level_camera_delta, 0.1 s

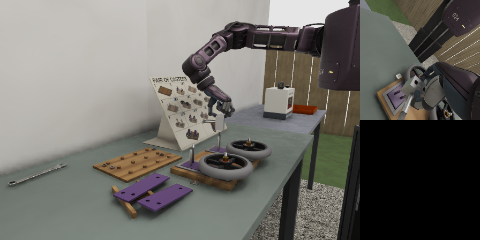R 142 172 842, -1 100 0, 96 0 -26, 13, tips 14 21 91, 14 56 92, 6 37 53, -8 35 47, -18 34 43. Base. Camera 307, 0 21 98, 100 -1 0

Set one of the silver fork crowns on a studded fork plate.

R500502500501500500487t500507497i502490495m500500500r500499500l500500500
